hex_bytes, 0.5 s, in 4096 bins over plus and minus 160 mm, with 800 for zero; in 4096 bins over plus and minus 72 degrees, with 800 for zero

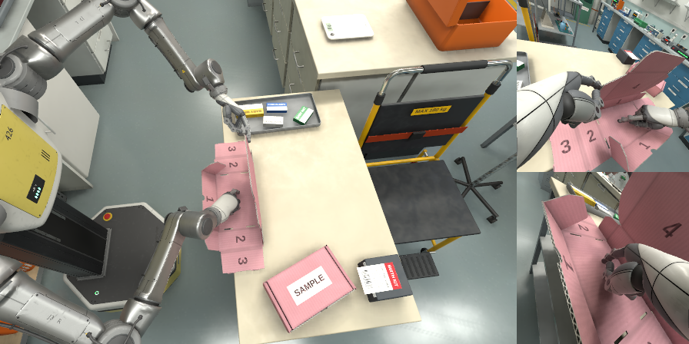R -104 969 379, 9 99 13, 60 -16 78, 0, tips 27 85 101, 31 119 131, 6 43 70, -10 40 64. L -101 812 590, -19 57 -80, -98 -17 11, 0, tips 27 -86 102, 31 -120 130, 6 -44 71, -11 -41 63. Base. Camera 1728, 0 88 48, 100 0 0

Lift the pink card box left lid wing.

800800800800800800FFF8008008008008008008008008008008008007A76EC78180E75F7B4FFF800800800800809810800800800800800800800800800
